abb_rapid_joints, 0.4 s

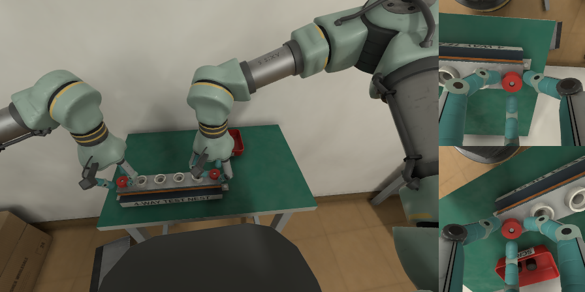R joints 113 18 -112 114 -98 81 -145, 409 -40 87, 0 0 -100, 85 53 0, 37, tips 0 -26 147, 23 14 146, -23 13 147. L joints 83 45 -74 121 -135 128 150, 420 203 87, 0 0 -100, -52 86 0, 37, tips 0 26 147, 23 -13 147, -23 -13 146. Torso joints 247. Base. Camera 105 -10 503, 69 -10 -72, -14 -99 0
T_ROB_R: MoveAbsJ [113.0,17.8,-112.2,114.4,-98.5,80.8,-145.4], vmax, fine, tool0;
T_ROB_R: g_MoveTo 36.9;
T_ROB_R: Set_thumb [0.0,-26.3,146.8];
T_ROB_R: Set_index [23.0,13.6,146.3];
T_ROB_R: Set_middle [-22.8,13.0,146.6];
T_ROB_L: MoveAbsJ [82.8,45.4,-73.5,121.2,-134.7,128.2,150.3], vmax, fine, tool0;
T_ROB_L: g_MoveTo 36.6;
T_ROB_L: Set_thumb [0.0,26.1,146.6];
T_ROB_L: Set_index [22.8,-13.1,146.7];
T_ROB_L: Set_middle [-22.8,-13.3,146.4];
Set_torso [246.9];
Set_base [0.0,0.0,0.0];

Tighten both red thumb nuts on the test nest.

T_ROB_R: MoveAbsJ [113.2,17.7,-112.5,114.4,-98.2,80.5,-152.4], vmax, fine, tool0;
T_ROB_R: g_MoveTo 37.0;
T_ROB_R: Set_thumb [0.0,-26.0,146.1];
T_ROB_R: Set_index [23.1,14.1,146.0];
T_ROB_R: Set_middle [-22.7,12.7,146.1];
T_ROB_L: MoveAbsJ [82.0,45.3,-72.4,121.2,-135.6,129.6,156.8], vmax, fine, tool0;
T_ROB_L: g_MoveTo 36.5;
T_ROB_L: Set_thumb [0.0,25.4,146.7];
T_ROB_L: Set_index [22.4,-13.2,146.6];
T_ROB_L: Set_middle [-23.4,-13.2,146.3];
Set_base [0.1,0.0,0.0];
